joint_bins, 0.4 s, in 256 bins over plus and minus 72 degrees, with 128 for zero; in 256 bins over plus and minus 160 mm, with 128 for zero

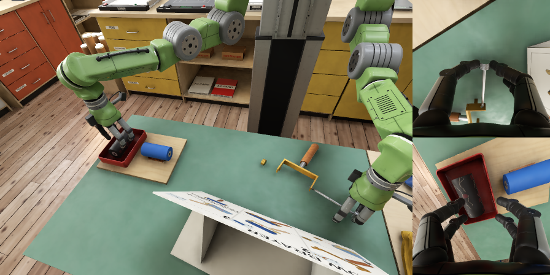R joints 42 22 56 21 44 -126 -66, 481 -558 102, -3 0 -100, 36 93 -1, 56, tips 18 -36 146, 18 36 146, -18 36 147, -18 -36 147. L joints -3 6 61 28 141 117 -68, 576 168 32, 0 0 -100, 85 -53 0, 15, tips 18 21 146, 18 -9 146, -18 -64 146, -18 53 146. Torso joints 686. Base. Camera 884 -123 603, -65 -20 -73, -21 97 -8

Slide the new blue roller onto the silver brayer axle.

126 118 141 125 128 128 158 115 128 128 128 128 128 128 128 128 128 128 128 128 128 128 128 128 128 128 128 0 128 128 128 128 128 128 128 128 128 128 128 128 128 128 128 128
